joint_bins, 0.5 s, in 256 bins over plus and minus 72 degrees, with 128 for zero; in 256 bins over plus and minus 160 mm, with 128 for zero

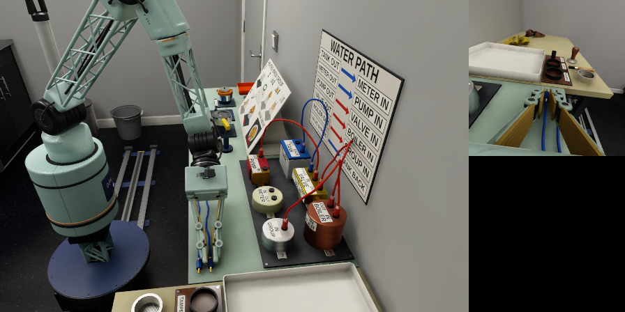R joints 31 41 125 -111 54 -16, 557 -610 26, -2 -86 -50, -100 2 0, 13. Torso joints 31. Camera 554 -1172 701, 10 83 -55, 99 -12 0

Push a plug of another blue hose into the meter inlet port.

128 125 127 133 126 122 0 128
